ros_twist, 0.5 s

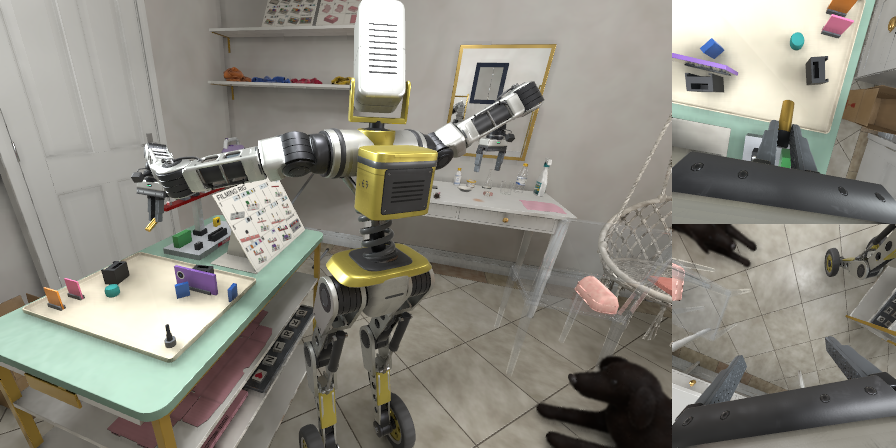R 192 -649 338, 0 0 -100, 0 100 0, 110. L 401 593 185, -17 15 -97, 68 74 0, 17. Base. Camera -682 446 560, 84 -40 -37, -41 -91 4

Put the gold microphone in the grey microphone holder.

right_twist: {linear: {x: 0.000, y: 0.000, z: 0.000}, angular: {x: 0.00, y: 0.00, z: 0.00}}
right_gripper: {position: 0.110}
left_twist: {linear: {x: 0.122, y: -0.069, z: 0.178}, angular: {x: -0.53, y: -0.64, z: 0.18}}
left_gripper: {position: 0.000}
cmd_vel: {linear: {x: 0.000, y: 0.000}, angular: {z: 0.000}}
